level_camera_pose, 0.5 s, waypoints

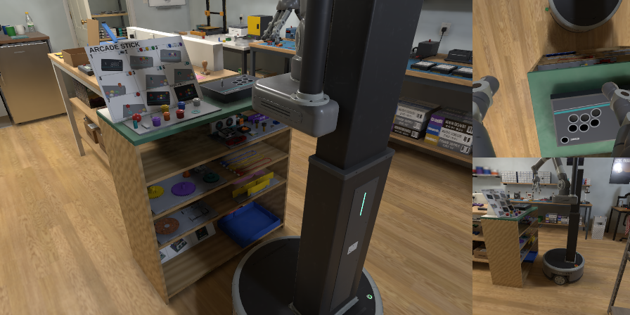R 236 195 1387, 9 98 -16, -86 -1 -51, 140, tips 0 -82 176, 30 125 157, 0 81 178, -30 125 157. Base. Camera 1335, -1 49 87, 100 2 0
R559549597509598484414499449140t500500500i500500500m500500500r500500500 B500500500

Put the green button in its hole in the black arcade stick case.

R592549634506599489411500454140m500500499
